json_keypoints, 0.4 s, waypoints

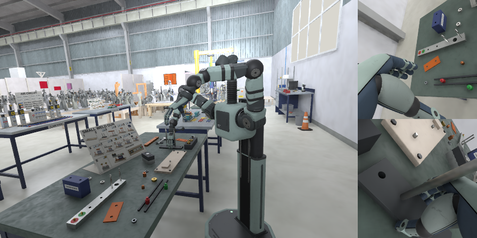R 359 -369 14, 0 0 -100, 62 78 0, 50, tips 13 9 105, 17 71 105, 3 72 105, -11 72 102. L 523 193 340, 0 0 -100, -100 0 0, 81, tips 13 10 103, 18 -89 104, 3 -89 105, -11 -90 102. Base. Camera 822 1004 518, -35 -92 -19, -93 37 -6
{"right": {"points": [359.9, -370.0, 133.6, 337.8, -396.7, 13.5, 381.0, -342.1, 13.6], "thumb": [12.7, 9.5, 104.8], "index": [16.8, 71.4, 105.5], "middle": [2.8, 71.9, 105.2], "ring": [-10.9, 72.2, 102.4]}, "left": {"points": [522.7, 192.5, 459.6, 472.2, 192.6, 339.6, 572.8, 192.6, 339.5], "thumb": [12.6, 10.3, 103.3], "index": [17.8, -89.0, 104.3], "middle": [3.4, -89.5, 105.3], "ring": [-10.6, -90.1, 102.1]}, "base": [0.0, 0.0, 0.000]}

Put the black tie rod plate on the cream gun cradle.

{"right": {"points": [365.3, -366.3, 164.0, 347.5, -385.8, 43.8, 383.2, -344.4, 44.2], "thumb": [16.8, 51.4, 90.5], "index": [16.6, 45.7, 100.6], "middle": [3.3, 57.3, 102.1], "ring": [-10.5, 66.1, 102.2]}, "left": {"points": [522.7, 192.5, 459.7, 472.2, 192.6, 339.8, 572.8, 192.6, 339.6]}, "base": [-0.1, 0.1, 0.000]}
